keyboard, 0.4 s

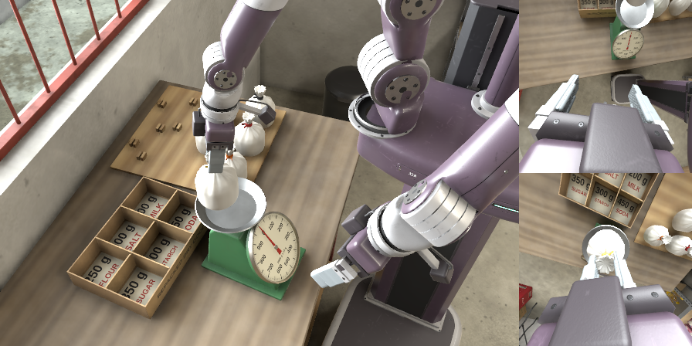R -94 735 684, -14 99 -2, -15 0 99, 31. L 120 664 420, -36 88 30, 63 0 77, 94. Base. Camera 1862, -1 75 66, 100 1 0

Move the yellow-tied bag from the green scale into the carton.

R> a95 f2 w12 e3 x10 L> a2
